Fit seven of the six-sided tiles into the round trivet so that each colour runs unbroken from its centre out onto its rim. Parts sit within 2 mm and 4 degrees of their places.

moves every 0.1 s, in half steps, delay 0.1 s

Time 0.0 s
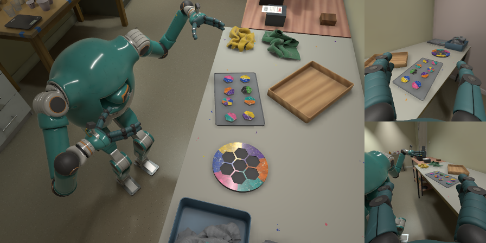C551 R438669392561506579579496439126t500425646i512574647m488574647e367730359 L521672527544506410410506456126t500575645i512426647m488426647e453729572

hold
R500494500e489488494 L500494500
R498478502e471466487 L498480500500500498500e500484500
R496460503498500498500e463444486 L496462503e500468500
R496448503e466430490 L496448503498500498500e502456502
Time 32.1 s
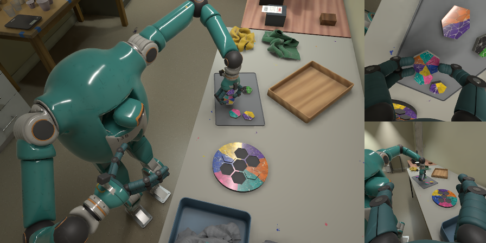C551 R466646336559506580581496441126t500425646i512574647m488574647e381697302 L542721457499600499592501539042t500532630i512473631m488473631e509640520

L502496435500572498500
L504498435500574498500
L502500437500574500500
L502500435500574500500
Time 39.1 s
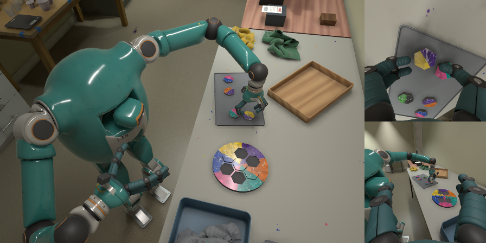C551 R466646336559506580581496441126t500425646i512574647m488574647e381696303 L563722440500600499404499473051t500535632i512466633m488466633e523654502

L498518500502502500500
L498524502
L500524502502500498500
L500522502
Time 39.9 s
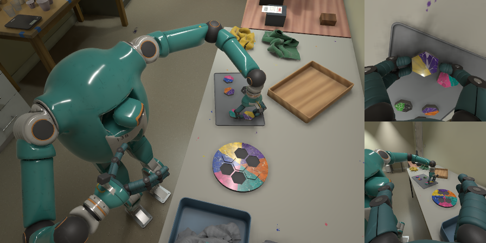C551 R466646336559506580581496441126t500425646i512574647m488574647e381696303 L563729440501600500403501474051t500535632i512466633m488466633e524658502

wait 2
Lt500495498i500505498m500505498
hold
Lt500496498
Lt500503500i500503499m500503499
Lt500500499i500500499m500503499
Lt500498499i500501499m500504499
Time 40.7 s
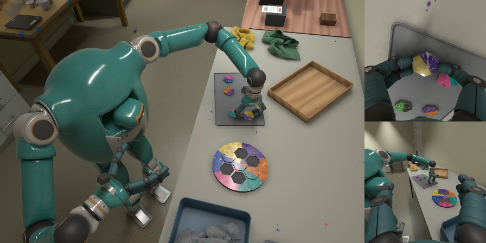C551 R466646336559506580581496441126t500425646i512574647m488574647e381696303 L563729440501600500403501474044t500532630i512470631m488470631e523658502

Lm500503499
L500498500t500497498i500501499m500503499
L500498500t500496498i500503499m500505499
L500496500t500496499
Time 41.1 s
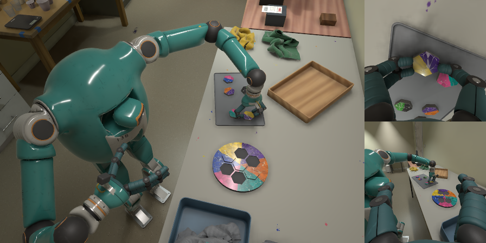C551 R466646336559506580581496441126t500425646i512574647m488574647e381696303 L563729440501600500403501474043t500531630i512471630m488472630e523657502

L500494500i500503500m500506499
L500492500t500495499i500504500
L500488500t500494498i500504499m500507498
L500480500t500493498i500505499
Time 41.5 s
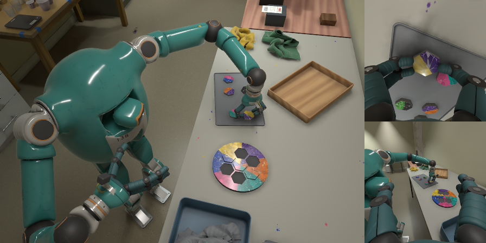C551 R466646336559506580581496441126t500425646i512574647m488574647e381696303 L563728440501600500403501474042t500532630i512472630m488472631e523657502

L500476498500498500500
L499474492500492500500t500491497i500506498m500508497
L495476483500480500500
L491480471500466500500
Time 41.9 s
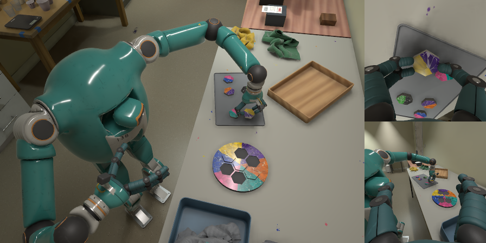C551 R466646336559506580581496441126t500425646i512574647m488574647e381696303 L563723439501600500404501471042t500531630i512472631m488473631e524655502

L487486458500452500500t500490497m500509497
L485490448500438500500
L482494440500428500500
L482496438500426500500
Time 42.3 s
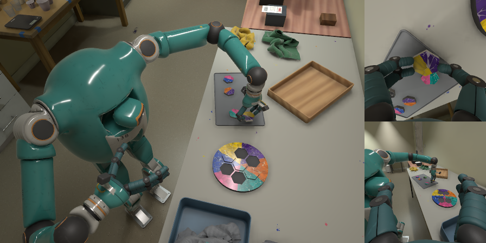C551 R466646336559506580581496441126t500425646i512574647m488574647e381696303 L560720431500600500420500440042t500531630i512472631m488473631e526657497

L482498438500426500500
L482500440500426498500
L482500440500426498500
L480498438498426500500
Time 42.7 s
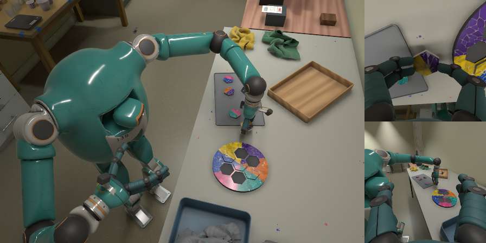C551 R466646336559506580581496441126t500425646i512574647m488574647e381696303 L556719417500600501463500407042t500531631i512472631m488473631e529662486

L480500438498426500500
L482502440500426498500
L482504438500426498500
L482506438500424500500
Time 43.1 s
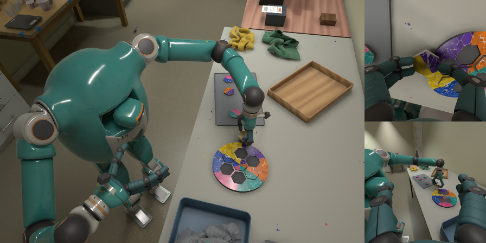C551 R466646336559506580581496441126t500425646i512574647m488574647e381696303 L552719404500600500518500402042t500531631i512472631m488473631e531666475

L483508444500432500500
L487508456500444498500
L489508467498458498500
L493510481498474500500
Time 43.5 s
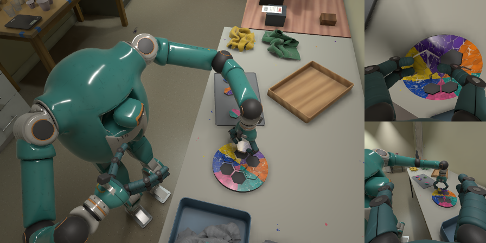C551 R466646336559506580581496441126t500425646i512574647m488574647e381696303 L549721392500600500563500423042t500531631i512472631m488473631e531670464

L496508490500486500500
L499504496
hold
hold
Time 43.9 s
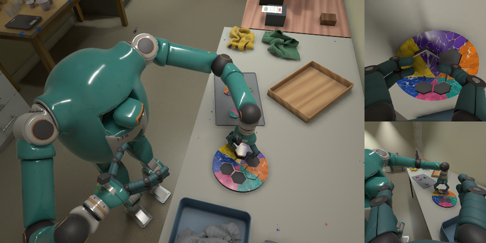C551 R466646336559506580581496441126t500425646i512574647m488574647e381696303 L548722389500600500573500432042t500531631i512472631m488473631e531672461

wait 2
L500504500
L500508502498502502500
L498512502
L500512502
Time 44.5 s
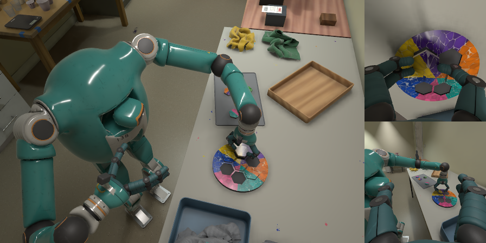C551 R466646336559506580581496441126t500425646i512574647m488574647e381696303 L548723389499600500572500431042t500531631i512472631m488473631e531672462

L500514500
L500512500
L500512500
L500510500
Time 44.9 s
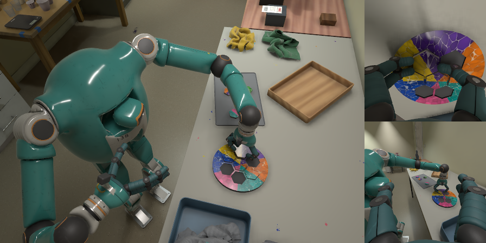C551 R466646336559506580581496441126t500425646i512574647m488574647e381696303 L548726389499600499572500431042t500531631i512472631m488473631e531673462

hold
L500502500
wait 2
Lt500495499i500504499m500505499
L500500500t500499500i500501500m500501500
L500498500t500502502i500498500m500498500
L500496500t500503504i500497500m500497500
